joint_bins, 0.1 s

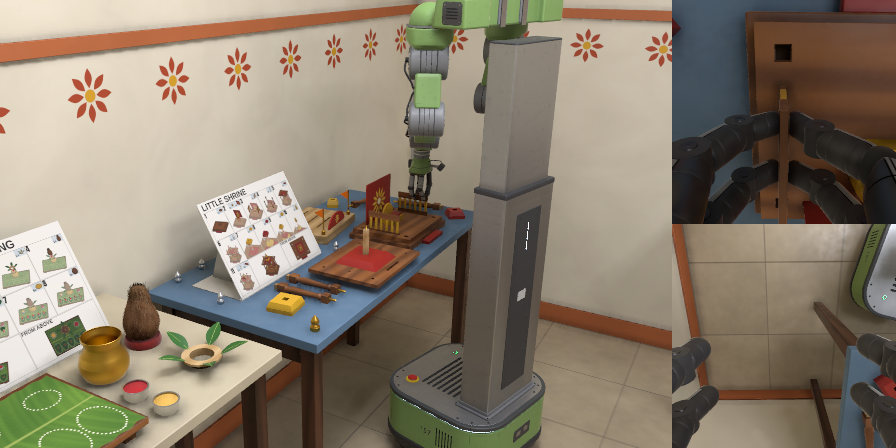R joints 75 -29 87 53 123 144 -56, 181 -564 265, 0 0 -100, -26 97 0, 93, tips 18 -55 147, 18 55 147, -18 54 147, -18 -54 147. L joints -51 -16 68 35 33 -105 7, 341 -123 108, 0 1 -100, -23 97 1, 0, tips 19 7 146, 18 -8 146, -18 -8 147, -18 7 146. Torso joints 784. Base. Camera -1184 1826 895, 67 -66 -34, -70 -71 0

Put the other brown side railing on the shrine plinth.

128 128 128 128 128 128 128 190 128 128 128 128 128 128 128 128 128 128 128 128 128 128 128 128 128 128 128 0 128 128 128 128 128 128 128 128 128 128 128 128 128 128 128 128
